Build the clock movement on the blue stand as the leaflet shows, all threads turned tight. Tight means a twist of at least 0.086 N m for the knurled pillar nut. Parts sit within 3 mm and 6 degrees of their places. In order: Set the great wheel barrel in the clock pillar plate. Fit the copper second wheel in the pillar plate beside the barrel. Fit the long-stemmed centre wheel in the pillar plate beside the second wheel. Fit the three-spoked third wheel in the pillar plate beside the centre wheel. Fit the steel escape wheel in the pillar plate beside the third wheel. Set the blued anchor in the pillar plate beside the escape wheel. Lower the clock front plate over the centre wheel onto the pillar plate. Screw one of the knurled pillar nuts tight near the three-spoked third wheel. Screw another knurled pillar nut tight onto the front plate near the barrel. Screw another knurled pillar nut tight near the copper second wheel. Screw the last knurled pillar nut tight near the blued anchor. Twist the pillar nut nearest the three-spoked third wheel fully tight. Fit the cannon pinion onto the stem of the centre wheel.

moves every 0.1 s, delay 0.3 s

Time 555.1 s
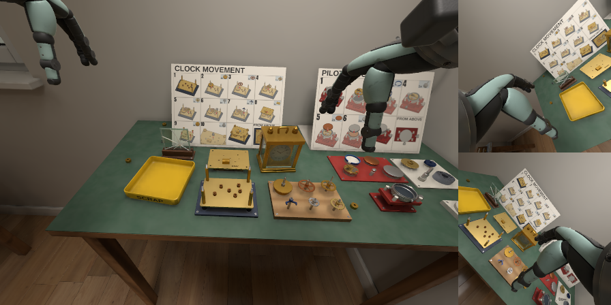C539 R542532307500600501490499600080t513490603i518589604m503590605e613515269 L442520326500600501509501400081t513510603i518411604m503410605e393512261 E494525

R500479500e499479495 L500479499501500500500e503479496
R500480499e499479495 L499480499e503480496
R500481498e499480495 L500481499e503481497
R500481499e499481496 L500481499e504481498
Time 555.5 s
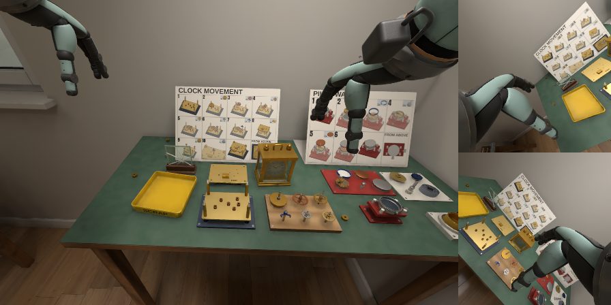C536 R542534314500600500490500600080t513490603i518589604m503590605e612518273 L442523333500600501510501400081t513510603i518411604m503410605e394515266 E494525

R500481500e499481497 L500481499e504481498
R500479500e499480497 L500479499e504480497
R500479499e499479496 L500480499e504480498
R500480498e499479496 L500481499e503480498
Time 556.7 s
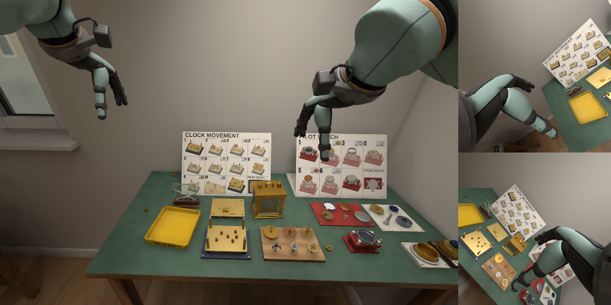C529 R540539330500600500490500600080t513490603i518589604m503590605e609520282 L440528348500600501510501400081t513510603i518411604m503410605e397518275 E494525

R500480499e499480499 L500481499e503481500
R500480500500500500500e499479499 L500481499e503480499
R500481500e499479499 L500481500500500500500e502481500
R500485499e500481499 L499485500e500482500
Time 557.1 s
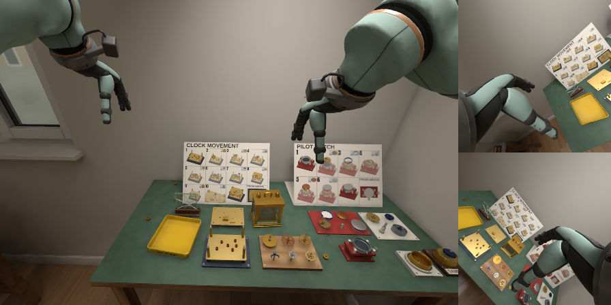C528 R540541333500600500490500600080t513490603i518589604m503590605e608521284 L439529351500600500510500400081t513510603i518411604m503410605e397519277 E494525

R500490499e500486499 L499490499e500488500
Re499494500 L500495499e501495501
R500498499
hold
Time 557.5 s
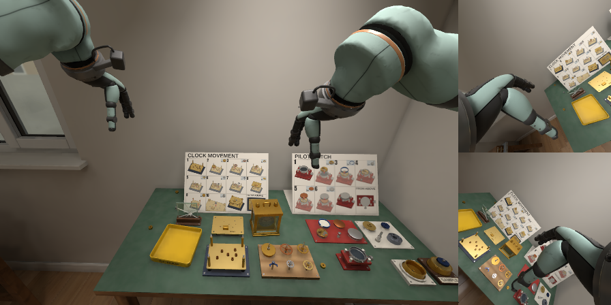C527 R539543336500600500490500600080t513490603i518589604m503590605e608521285 L439532354500600500510500400081t513510603i518411604m503410605e397519279 E494525

hold
R500497498500500500500
hold
E498510
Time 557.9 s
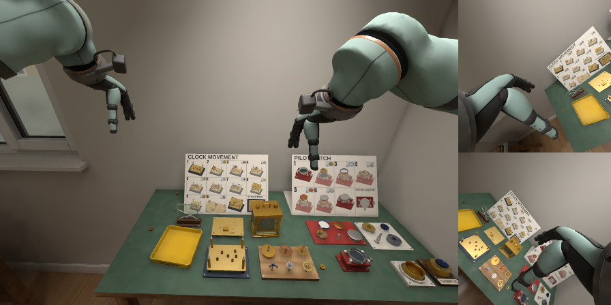C527 R539544337500600500490500600080t513490603i518589604m503590605e608521285 L439533355500600500510500400081t513510603i518411604m503410605e397519279 E494525

E492535
E486566
E481589
E480593
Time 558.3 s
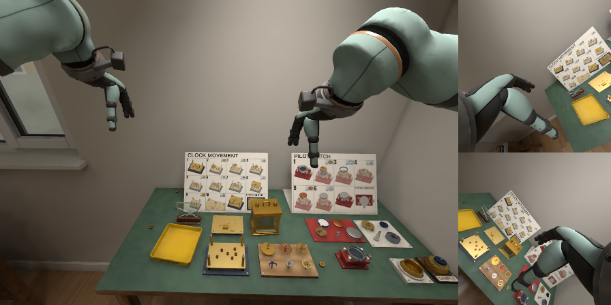C527 R539544337500600500490500600080t513490603i518589604m503590605e608520285 L439532355500600500510500401081t513510603i518411604m503410605e397519279 E494526

E484575
hold
hold
hold
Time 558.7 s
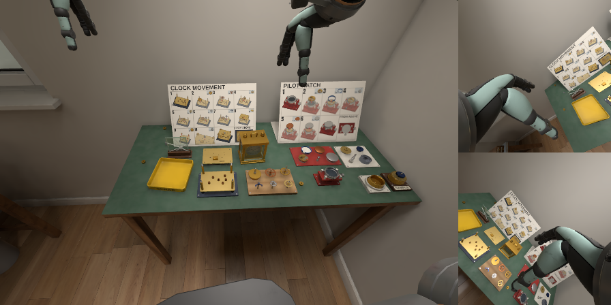C548 R530536342500600500482500598080t513490603i518589604m503590605e603512297 L429524353500600500518500402081t513510603i518411604m503410605e393511274 E489547

hold
hold
hold
hold
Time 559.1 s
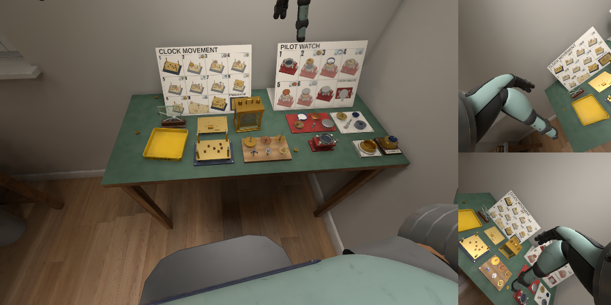C555 R528534344500600500480500598080t513490603i518589604m503590605e602510301 L426522352500600500520500402081t513510603i518411604m503410605e392509273 E488553

hold
R497500497499500501500
R493502495497499504500
R489505492494499508500e500503502
R484507489491499511500e501504502
R480508485488499515500e501506503
R475508480484500519500e501509504
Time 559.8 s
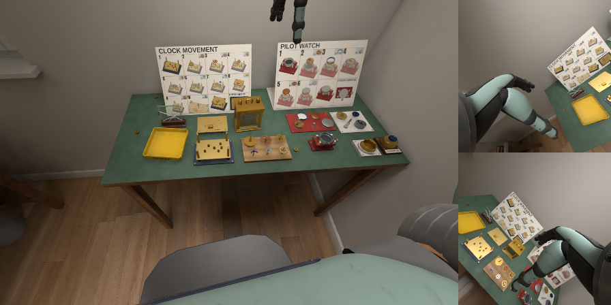C555 R526535343496600497479502598080t513490603i518589604m503590605e601511301 L426522352500600500520500402081t513510603i518411604m503410605e393509273 E488553

R471506476480501522500e501510505
R468502472476502525500e502512505
R466496469471505528500e503513505
R466489468464508530500e503515505
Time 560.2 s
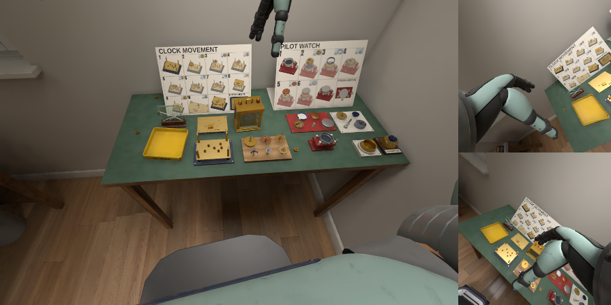C555 R515539336472593476477517596080t513490603i518589604m503590605e602513302 L426522352500600500520500402081t513510603i518411604m503410605e392509273 E488553

R467480470458510532500e504517505
R471471476452513533500e504517504
R477463486446516532500e505519504
R484460499440518531500e505522504
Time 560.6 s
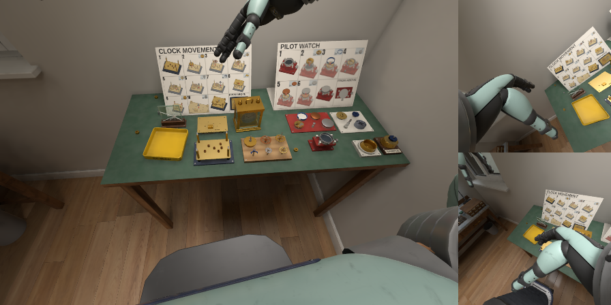C555 R501537324440562449472544585080t513490603i518589604m503590605e603519304 L426522352500600500520500402081t513510603i518411604m503410605e392509273 E488553

R492461514435520529500e505522503
R500467529431520527500e505522502
R507478541427520525500
R513495550425520523500
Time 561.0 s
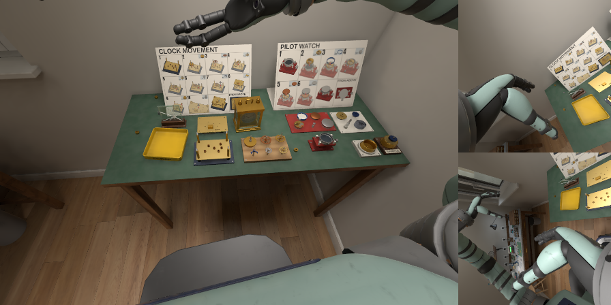C555 R489517319415471456454582534080t513490603i518589604m503590605e605526306 L426522352500600500520500402081t513510603i518411604m503410605e392509273 E488553

R519513553425520521500
R523532552424521519500
R525549544425521517500e506520498
R526561532428521515500e506522497
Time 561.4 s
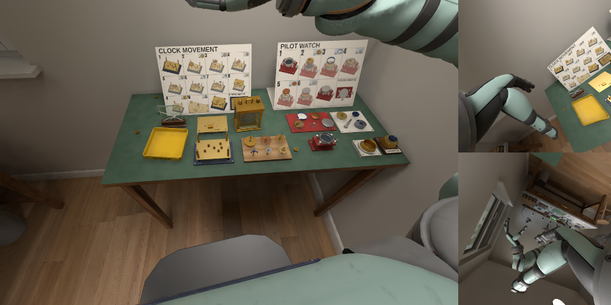C555 R493510341433437540426558468080t513490603i518589604m503590605e607535306 L426522352500600500520500402081t513510603i518411604m503410605e393509273 E488553

R526569518432521512500e506521496
R524572503436521509500e505517496
R523570490441520507500e505514495
R521563480446519504500e505512495
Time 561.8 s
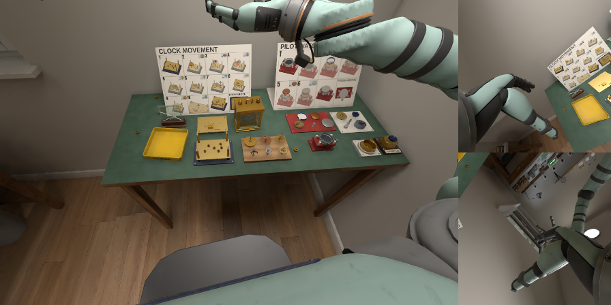C555 R504531359462495592408499462080t513490603i518589604m503590605e610544304 L426522352500600500520500402081t513510603i518411604m503410605e392509273 E488553

R519555472451517501500e503511496
R518546468457515499500e503511496
R516538467463513498500e503510496
R514529469469511497500e502508497
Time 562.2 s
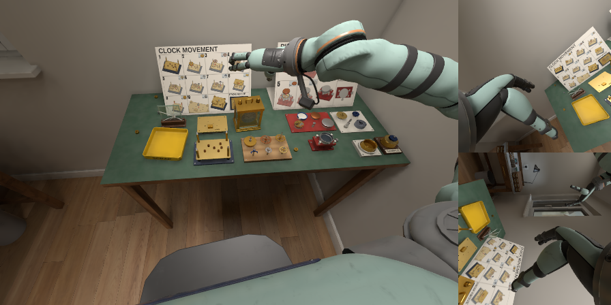C555 R515564356484570570404471507080t513490603i518589604m503590605e613550302 L426522352500600500520500402081t513510603i518411604m503410605e392509273 E488553

R511521473475509496500e502506498
R508515477480507497500e500505499
R506509483486505497500e501503499
R504504490492502498500e500502500
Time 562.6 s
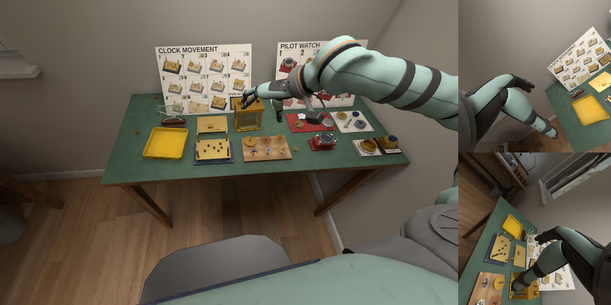C555 R523583341495597523409487539080t513490603i518589604m503590605e615554299 L426522352500600500520500402081t513510603i518411604m503410605e392509273 E488553

R501501495
R500499498
hold
hold
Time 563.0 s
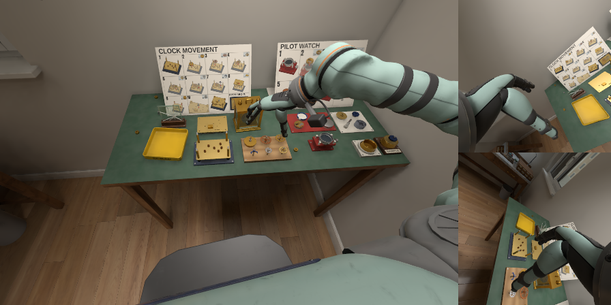C555 R526589333500600501412500547080t513490603i518589604m503590605e615556299 L426522352500600500520500402081t513510603i518411604m503410605e392509273 E488553

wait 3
R500497498
hold
R499498498
hold
hold
